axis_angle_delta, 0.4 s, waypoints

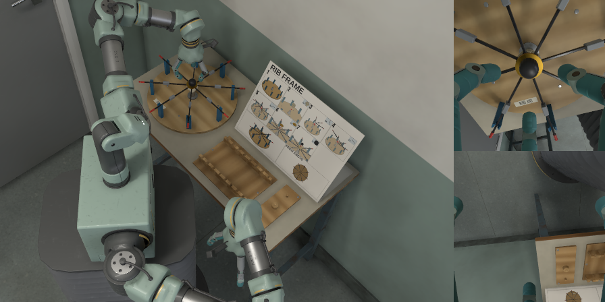R 327 -131 225, 0 0 -100, 0 100 0, 142, tips 0 -82 147, 71 41 147, -71 41 147. L 239 618 146, 0 0 -100, 75 -66 0, 69, tips 0 42 147, 37 -21 146, -37 -21 146. Base. Camera 189 -698 1592, 9 55 -83, 100 -9 4

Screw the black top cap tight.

right position: 0.0 0.0 0.0; rotation: 0.73 -0.69 0.03 0.1
left position: -3.2 -2.5 6.6; rotation: 0.00 0.01 1.00 16.0; gripper: 7.0; thumb: 0.0 0.0 0.0; index: 0.0 0.0 0.0; middle: 0.0 0.0 0.0
base: 0.0 0.0 0.0
